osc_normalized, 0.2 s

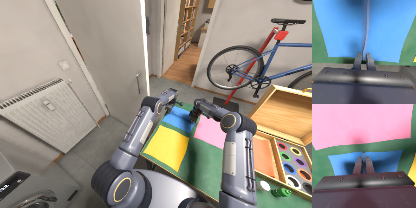R 634 -84 874, 0 0 -100, -98 20 0, 10. L 675 124 875, 0 1 -100, -98 20 0, 13. Base. Head 20 45. Camera 50 28 1602, 66 24 -71, 34 -94 0

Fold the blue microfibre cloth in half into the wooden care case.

[0.000, 0.000, 0.000, 0.000, 0.000, 0.000, 0.88, 0.000, 0.000, 0.000, 0.009, 0.007, -0.001, 0.82, 0.000, 0.000, 0.000, 0.000, 0.000]
